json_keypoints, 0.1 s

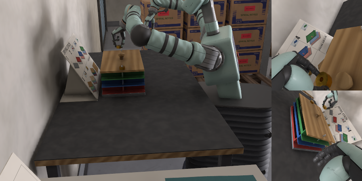R 516 -366 1048, 1 0 -100, 43 90 0, 45, tips 13 11 105, 17 68 105, 3 68 105. L 585 53 1050, 0 0 -100, -99 14 0, 13, tips 13 -22 104, 13 -57 105, 6 -37 53. Base. Camera 47 1515 1444, 27 -88 -39, -96 -28 -3
{"right": {"points": [515.3, -366.5, 1167.8, 502.1, -395.4, 1047.6, 529.9, -337.0, 1047.9], "thumb": [12.5, 10.6, 104.6], "index": [17.3, 67.7, 105.5], "middle": [3.5, 68.2, 105.3]}, "left": {"points": [585.5, 52.3, 1170.0, 568.8, 55.2, 1050.1, 601.4, 50.6, 1050.0], "thumb": [13.0, -21.6, 103.9], "index": [12.8, -56.7, 105.1], "middle": [5.6, -37.5, 53.1]}, "base": [0.0, 0.0, 0.000]}

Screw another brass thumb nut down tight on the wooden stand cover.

{"right": {"points": [515.3, -366.3, 1167.8, 502.0, -395.5, 1047.7, 529.9, -336.8, 1047.9], "thumb": [12.6, 10.1, 104.7], "index": [17.4, 67.3, 105.5], "middle": [3.4, 68.4, 105.2]}, "left": {"points": [597.3, 7.8, 1168.4, 588.1, 10.5, 1048.4, 607.7, 6.2, 1048.5], "thumb": [14.1, -37.8, 99.0], "index": [15.0, -39.9, 100.0], "middle": [5.6, -37.5, 53.0]}, "base": [0.0, 0.3, 0.000]}
